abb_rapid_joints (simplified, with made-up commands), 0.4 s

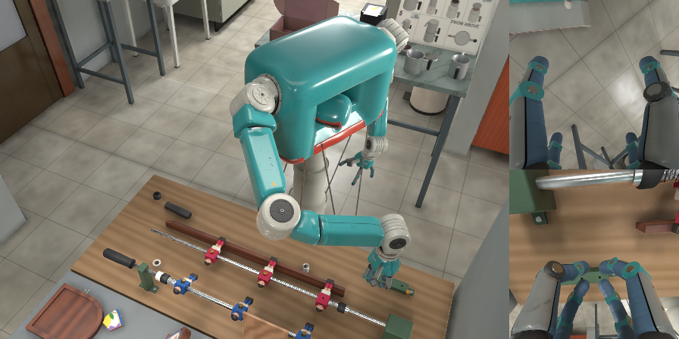R joints 59 37 -69 85 -110 81 80, 475 -174 910, -1 1 -100, -93 38 1, 21, tips 0 -17 123, 17 0 123, 0 17 123, -18 0 123. L joints -27 35 -44 77 -155 50 -116, -69 358 588, -33 0 -94, -75 -61 27, 126, tips 0 73 123, 73 0 123, 0 -73 123, -73 0 123. Torso joints 569. Base. Camera 841 -854 2032, -58 42 -70, 60 80 -1
T_ROB_R: MoveAbsJ [59.0,37.2,-68.9,84.9,-110.2,80.7,79.7], v10, fine, tool0;
T_ROB_R: g_MoveTo 20.9;
T_ROB_R: Set_thumb [0.0,-17.2,123.2];
T_ROB_R: Set_index [17.3,0.0,122.9];
T_ROB_R: Set_middle [0.0,17.1,123.0];
T_ROB_R: Set_ring [-17.6,0.0,122.7];
T_ROB_L: MoveAbsJ [-26.8,35.3,-43.9,77.1,-154.6,49.9,-116.2], v10, fine, tool0;
T_ROB_L: g_MoveTo 126.1;
T_ROB_L: Set_thumb [0.0,72.7,123.1];
T_ROB_L: Set_index [72.8,0.0,123.1];
T_ROB_L: Set_middle [0.0,-72.8,123.1];
T_ROB_L: Set_ring [-72.8,0.0,123.1];
Set_torso [568.9];
Set_base [0.0,0.0,0.0];

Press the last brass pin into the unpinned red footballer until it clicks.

T_ROB_R: MoveAbsJ [64.1,21.2,-67.2,60.4,-111.8,80.1,95.1], v300, fine, tool0;
T_ROB_R: g_MoveTo 21.2;
T_ROB_R: Set_index [17.8,0.0,122.4];
T_ROB_R: Set_middle [0.0,17.4,123.1];
T_ROB_R: Set_ring [-17.7,0.0,122.6];
T_ROB_L: MoveAbsJ [-26.9,35.3,-43.9,77.1,-154.6,50.0,-116.2], v10, fine, tool0;
